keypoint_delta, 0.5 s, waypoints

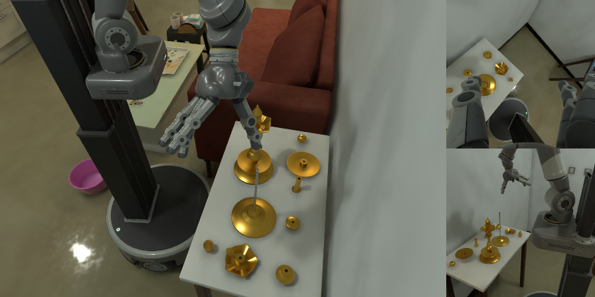R -22 487 447, -6 83 -55, -88 -30 -36, 152, tips 0 -93 176, 30 123 158, 0 90 178, -30 123 158. Base. Camera 1672, -3 74 67, 100 4 0

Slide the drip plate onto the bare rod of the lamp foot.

R546521523516482532572531497t500516500i500501499m500483499r500501499 B500500500
